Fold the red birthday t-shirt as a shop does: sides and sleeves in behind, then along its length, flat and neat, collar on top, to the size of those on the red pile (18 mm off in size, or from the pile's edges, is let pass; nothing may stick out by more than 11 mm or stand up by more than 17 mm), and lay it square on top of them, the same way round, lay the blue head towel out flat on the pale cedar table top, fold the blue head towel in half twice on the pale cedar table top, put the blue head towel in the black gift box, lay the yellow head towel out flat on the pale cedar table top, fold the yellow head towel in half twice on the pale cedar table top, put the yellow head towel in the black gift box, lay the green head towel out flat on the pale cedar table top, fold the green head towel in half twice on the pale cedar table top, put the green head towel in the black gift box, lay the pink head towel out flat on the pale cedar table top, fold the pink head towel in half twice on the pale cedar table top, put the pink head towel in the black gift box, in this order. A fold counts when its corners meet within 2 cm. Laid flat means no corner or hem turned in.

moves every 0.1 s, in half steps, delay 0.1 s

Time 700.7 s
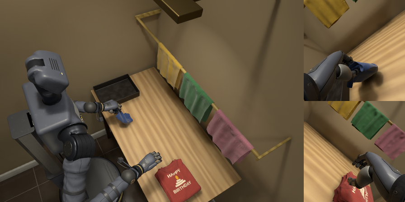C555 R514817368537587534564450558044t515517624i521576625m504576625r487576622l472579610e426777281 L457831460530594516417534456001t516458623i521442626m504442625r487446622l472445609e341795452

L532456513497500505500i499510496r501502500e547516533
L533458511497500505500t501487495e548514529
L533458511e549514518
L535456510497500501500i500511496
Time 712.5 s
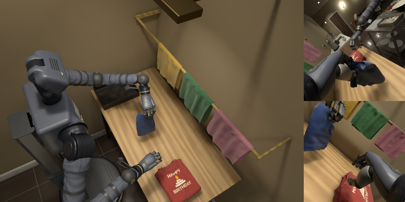C555 R514817368537587534564450558044t515517624i521576625m504576625r487576622l472579610e426777281 L504797431506597475478526594000t518457623i521442626m504443625r488448622l472446609e426776484

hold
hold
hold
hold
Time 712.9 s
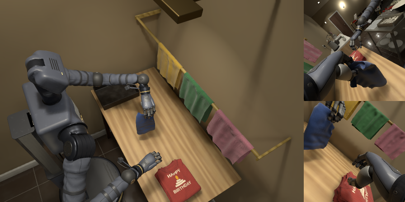C555 R514817368537587534564450558044t515517624i521576625m504576625r487576622l472579610e426777281 L504797431506597475478526594000t518457623i521442626m504443625r488448622l472446609e426776484

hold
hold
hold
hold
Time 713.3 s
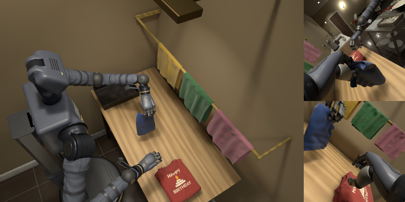C555 R514817368537587534564450558044t515517624i521576625m504576625r487576622l472579610e426777281 L504797431506597475478526594000t518457623i521442626m504443625r488448622l472446609e426776484

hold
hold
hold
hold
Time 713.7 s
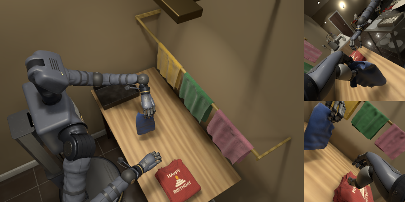C555 R514817368537587534564450558044t515517624i521576625m504576625r487576622l472579610e426777281 L504797431506597475478526594000t518457623i521442626m504443625r488448622l472446609e426776484

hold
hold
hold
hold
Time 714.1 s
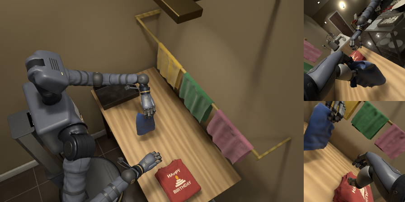C555 R514817368537587534564450558044t515517624i521576625m504576625r487576622l472579610e426777281 L504797431506597475478526594000t518457623i521442626m504443625r488448622l472446609e426776484

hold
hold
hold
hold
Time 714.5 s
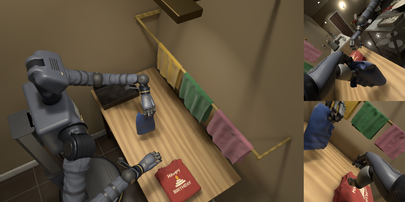C555 R514817368537587534564450558044t515517624i521576625m504576625r487576622l472579610e426777281 L504797431506597475478526594000t518457623i521442626m504443625r488448622l472446609e426776484

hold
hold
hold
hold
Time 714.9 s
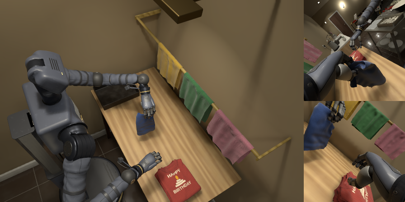C555 R514817368537587534564450558044t515517624i521576625m504576625r487576622l472579610e426777281 L504797431506597475478526594000t518457623i521442626m504443625r488448622l472446609e426776484

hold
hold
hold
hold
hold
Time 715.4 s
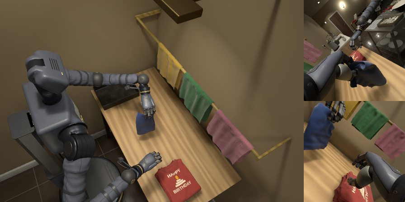C555 R514817368537587534564450558044t515517624i521576625m504576625r487576622l472579610e426777281 L504797431506597475478526594000t518457623i521442626m504443625r488448622l472446609e426776484

Le502514481
Le501528461
Le502532448
Le505530447
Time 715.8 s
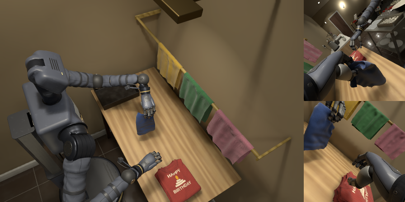C555 R514817368537587534564450558044t515517624i521576625m504576625r487576622l472579610e426777281 L504797431506597475478526594000t518457623i521442626m504443625r488448622l472446609e426781477

Le506526445
Le506518459
hold
hold
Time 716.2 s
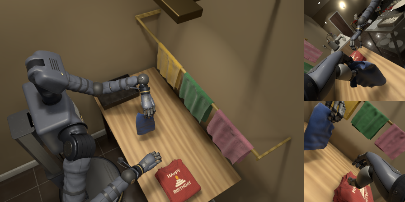C555 R514817368537587534564450558044t515517624i521576625m504576625r487576622l472579610e426777281 L504797431506597475478526594000t518457623i521442626m504443625r488448622l472446609e427785469

hold
hold
hold
L498500504500496500500
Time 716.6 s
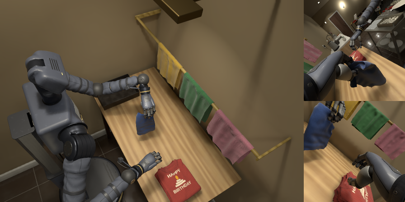C555 R514817368537587534564450558044t515517624i521576625m504576625r487576622l472579610e426777281 L504797431506597475478526594000t518457623i521442626m504443625r488448622l472446609e427785469

L498500510500490500500e486502516
L496498518498484499500e477502531
L493498523498480499500e469502538
L492498527498474499500e462504540
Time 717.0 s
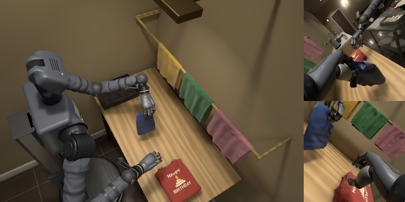C555 R514817368537587534564450558044t515517624i521576625m504576625r487576622l472579610e426777281 L504797433508596475470526592000t518457623i521442626m504443625r488448622l472446609e422785475

L490498531498470499500e457510531
L490498535498470499500
L490498535498470499500
L489496537499468497500
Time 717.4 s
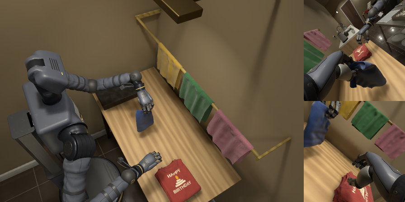C555 R514817368537587534564450558044t515517624i521576625m504576625r487576622l472579610e426777281 L502797439513596476454527585000t517457623i521442626m504443625r488448622l472446609e415787479

L489498537499468497500
L489498539498468499500
L489498539498468499500
L489500539498468499500
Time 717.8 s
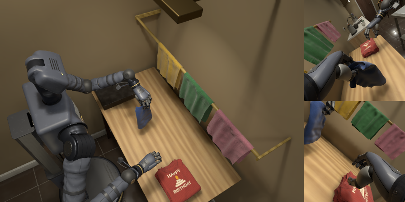C555 R514817368537587534564450558044t515517624i521576625m504576625r487576622l472579610e426777281 L500796447520596479436529571000t517457623i521442626m504443625r488448622l472446609e406790481

L488500541498468499500
L488500541498468499500
L487500542498468499500
L487500542499470497500
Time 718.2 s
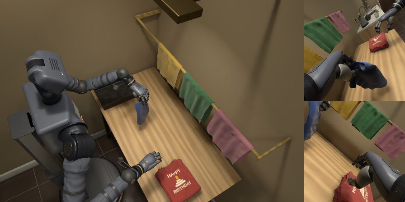C555 R514817368537587534564450558044t515517624i521576625m504576625r487576622l472579610e426777281 L497796457526595484419530551000t517457623i522442626m504442625r488448622l472446609e396793481

L486500544501472498500
L485500546501470498500
L485500546499470497500e470512488
L484500548499472497500e471512486
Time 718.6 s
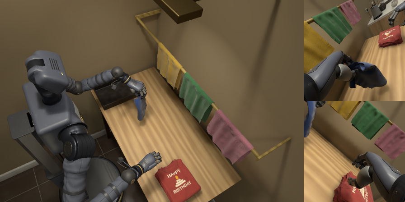C555 R514817368537587534564450558044t515517624i521576625m504576625r487576622l472579610e426777281 L495796466529595489412531534000t517457623i522442626m504442625r488448622l472446609e390795481

L484500548501472498500
L483500550501472498500
L483500551501472498500
L484500554499470497500
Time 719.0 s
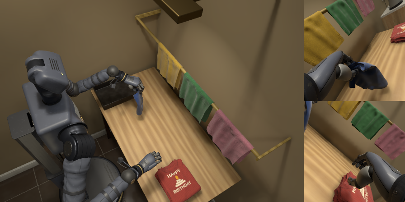C555 R514817368537587534564450558044t515517624i521576625m504576625r487576622l472579610e426777281 L491796478533594496407534513000t517457623i522442626m504442625r488448622l472446609e383797478

L482500553500470496500
L483500551502472496500
L483500551501472498500
L483500551499470497500
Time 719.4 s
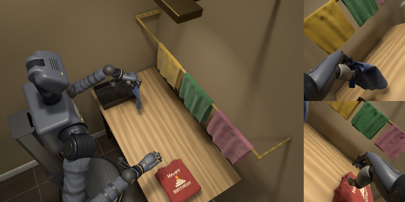C555 R514817368537587534564450558044t515517624i521576625m504576625r487576622l472579610e426777281 L488796488536593502407536495000t517457623i522442626m504442625r488448622l472446609e380798476

L483500551501472498500
L483500550501478498500
L483500551500482500500
L482500553500486500500e495498502
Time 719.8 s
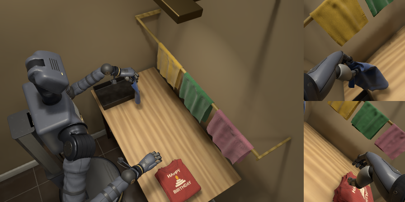C555 R514817368537587534564450558044t515517624i521576625m504576625r487576622l472579610e426777281 L484796501536593510411537475000t516457623i522442626m504442625r488448622l472446609e377799474

L482500553502490501500
L483502551502492501500
L481502551500492500500
L481500551500490500500
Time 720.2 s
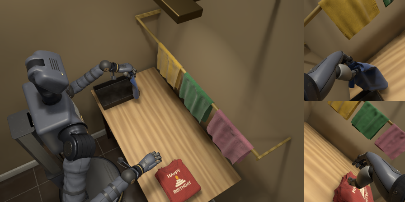C555 R514817368537587534564450558044t515517624i521576625m504576625r487576622l472579610e426777281 L480796511535593513412537469000t516457623i522442626m504442625r488448622l472446609e376798475

L482500553500490500500
L483502551500492500500
L481502551500492500500
L481502551500490500500
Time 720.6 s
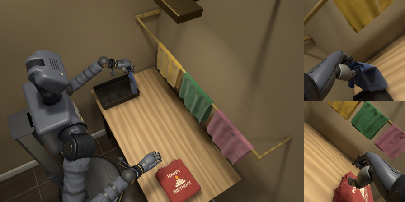C555 R514817368537587534564450558044t515517624i521576625m504576625r487576622l472579610e426777281 L476797523534593515415537463000t516457623i522442626m504442625r488448622l472446609e373796479

L480504548500490500500
L481502546503492499500
L482506544502494501500
L481514542500496500500
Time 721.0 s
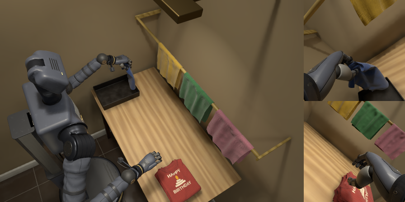C555 R514817368537587534564450558044t515517624i521576625m504576625r487576622l472579610e426777281 L472797533533593517417537458000t516457623i522442626m504442625r488448622l472446609e372795481

L481522540
L483526536
L486526531
L488522521
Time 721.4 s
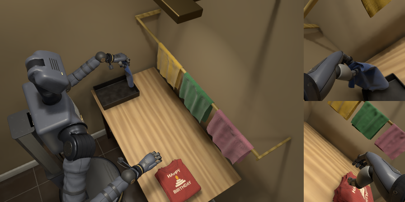C555 R514817368537587534564450558044t515517624i521576625m504576625r487576622l472579610e426777281 L468802542533593517418537457000t516457623i522442626m504442625r488448622l472446609e368793484

L492516512
L497508505
hold
hold
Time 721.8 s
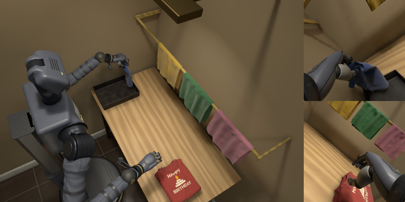C555 R514817368537587534564450558044t515517624i521576625m504576625r487576622l472579610e426777281 L466805545533593517418537457000t516457623i522442626m504442625r488448622l472446609e367793484

hold
hold
hold
L499500502
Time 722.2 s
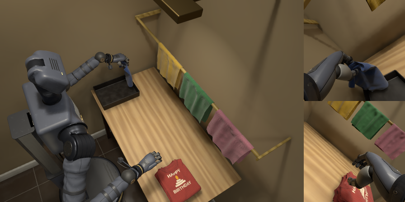C555 R514817368537587534564450558044t515517624i521576625m504576625r487576622l472579610e426777281 L467805545533593517418537457000t516457623i522442626m504442625r488448622l472446609e368793484

hold
L499498502
hold
hold
hold
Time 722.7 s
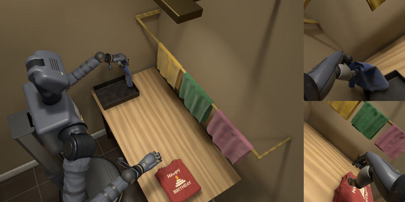C555 R514817368537587534564450558044t515517624i521576625m504576625r487576622l472579610e426777281 L466805545533593517418537457000t516457623i522442626m504442625r488448622l472446609e368793484

hold
hold
L502504501
L502510501
L504516502e509506491
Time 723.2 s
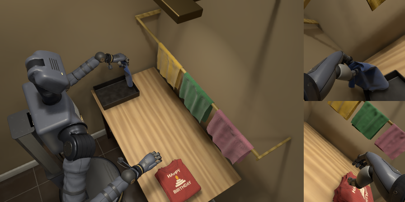C555 R514817368537587534564450558044t515517624i521576625m504576625r487576622l472579610e426777281 L467806545533593518418537457000t516457623i522442626m504442625r488448622l472446609e368793484

L504522502e509508491
L504526502
L504530500
L502532501
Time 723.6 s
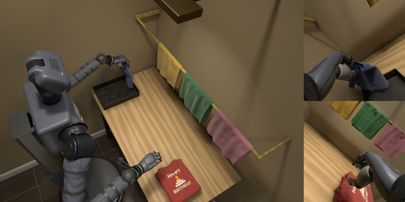C555 R514817368537587534564450558044t515517624i521576625m504576625r487576622l472579610e426777281 L467810545533593517418537457000t516457623i522442626m504442625r488448622l472446609e369794483

L500530500
L495530497
L492530494
L485526493
